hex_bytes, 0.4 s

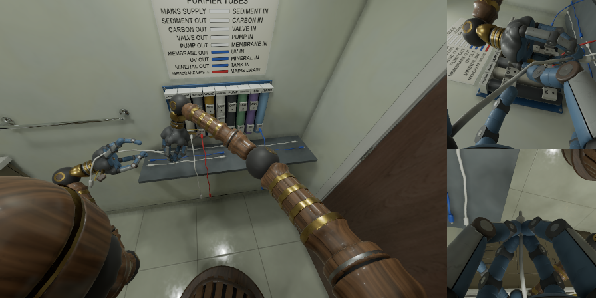R -258 570 523, -26 94 -21, -29 -29 -91, 6, tips 0 -12 178, 11 0 178, 1 13 179, -15 0 179. L -376 467 485, 87 -10 49, 45 56 -69, 27, tips 0 24 180, 148 0 155, 0 -22 179, -144 0 160. Base. Head 15 44. Camera 1585, 0 70 72, 100 0 0

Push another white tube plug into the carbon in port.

87B7F771CB3A8A4535FFF8008447D67948087AD8077967AB8598007B678E79B63C48A514886E038008008007DA7F7822800800800800800800800800800800800
